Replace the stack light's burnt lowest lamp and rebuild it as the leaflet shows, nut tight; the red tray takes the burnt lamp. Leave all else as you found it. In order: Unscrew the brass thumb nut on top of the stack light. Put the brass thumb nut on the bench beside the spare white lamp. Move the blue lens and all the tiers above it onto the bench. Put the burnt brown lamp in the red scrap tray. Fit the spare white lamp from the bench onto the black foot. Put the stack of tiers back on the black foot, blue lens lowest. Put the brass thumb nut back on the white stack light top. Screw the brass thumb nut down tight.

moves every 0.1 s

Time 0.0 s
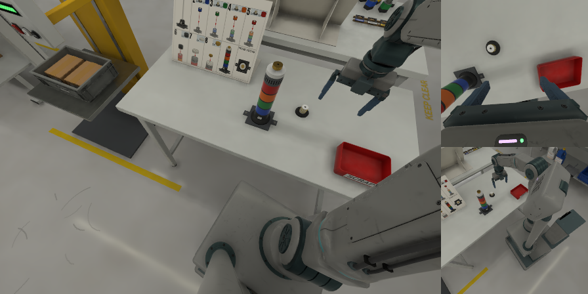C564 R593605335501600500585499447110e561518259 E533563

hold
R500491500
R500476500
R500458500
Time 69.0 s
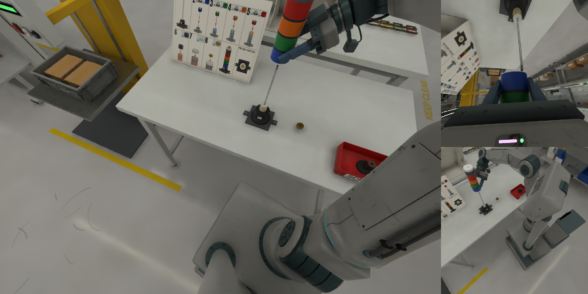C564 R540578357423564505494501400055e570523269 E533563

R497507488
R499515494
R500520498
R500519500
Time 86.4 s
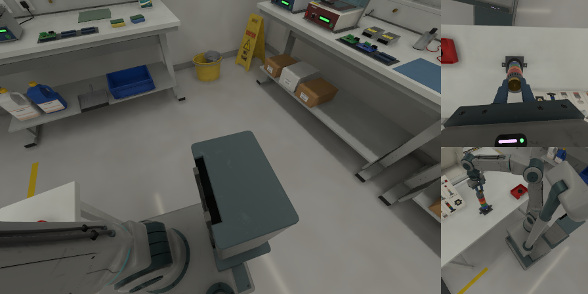C555 R404584151500600500562500422025e438522232 E388554

E372500
E398500
E430500
hold
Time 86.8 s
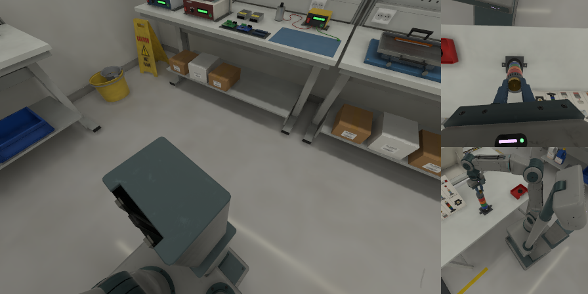C555 R450584114500600500591500460025e443522202 E360554

hold
hold
hold
hold
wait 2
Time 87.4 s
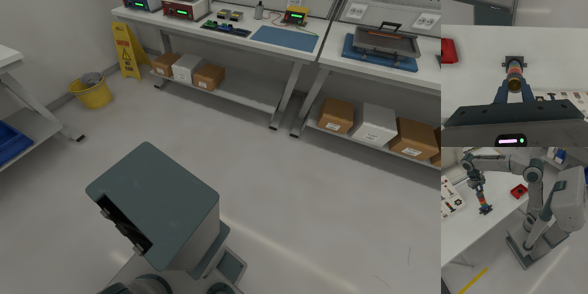C555 R456584111500600500594500465025e445522199 E357554

R488499502500512500500
R474499505500525500500
R460498508500538500500
R453498510500547500500
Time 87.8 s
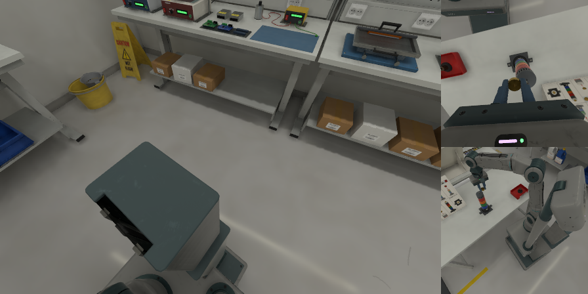C555 R447583113500600500578500438025e444521201 E357554

R450501510500552500500
R451506510501553500500
R456515508501553500500
R463526507501553500500
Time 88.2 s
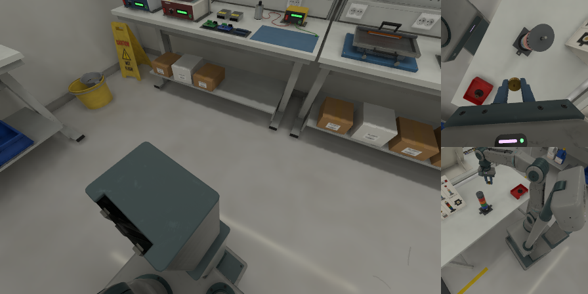C555 R429585116500600500523500403025e442521203 E357554

R473540505500551500500
R482551503500549501500
R490559502501545501500
R496561501500540500500
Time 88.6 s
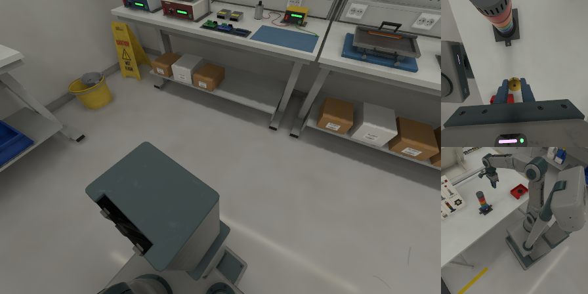C555 R419606118500600500446500416025e439522200 E357554

R500561500500537500500
R500560500500535500500
R500560500500529500500
R500556500500521500500
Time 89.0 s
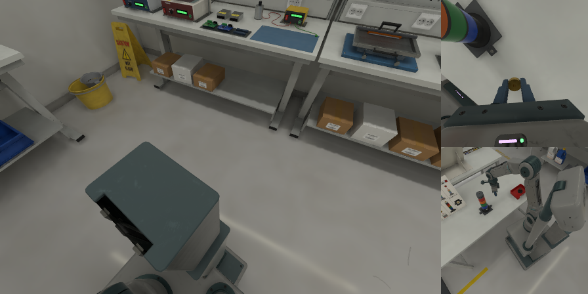C555 R418632118500600500413500451025e435525190 E357554

R501546500500511500500
R500536500e488510483
R500524501e491507489
R499514500e495504493
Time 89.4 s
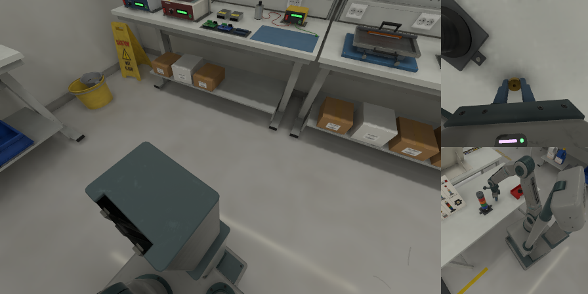C555 R419648118500600500408501460025e430530182 E357554

R500506500e498502497
hold
hold
hold
R500500500
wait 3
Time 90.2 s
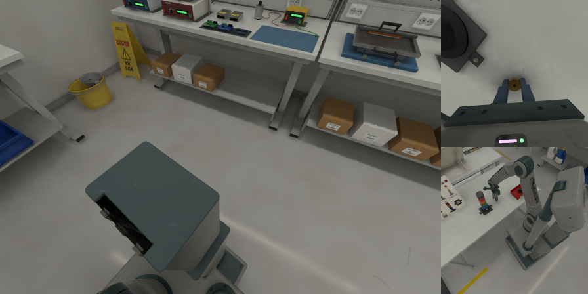C555 R419649118500600500408500460025e430530181 E357554

R500500500500500500519
hold
hold
hold
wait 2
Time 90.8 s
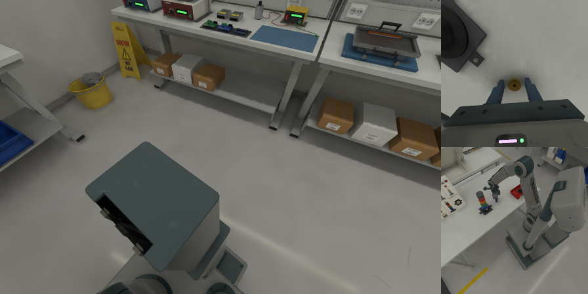C555 R419649118500600500408500460044e430530181 E357554

R500487500
R500473502500502500500
R497458507499508500500
R493450513500516500540
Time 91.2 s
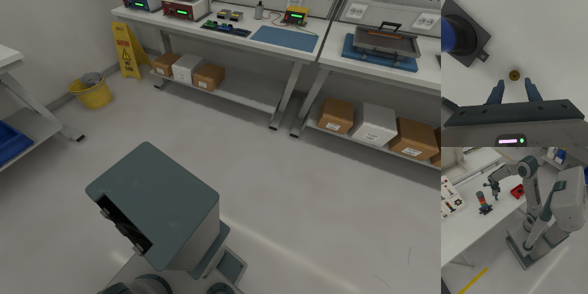C555 R418639119500600500407500464044e433527188 E357554

R489448523500527500540
R486451530500536500540
R483454535500541500513
R483456535501541499500
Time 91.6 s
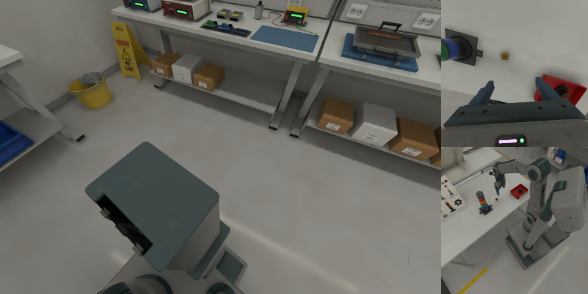C555 R411616132500600499402500518090e442521204 E357554

R485460532501538499500
R487466527501532499500
R490476520501523500500
R493485513501515500500
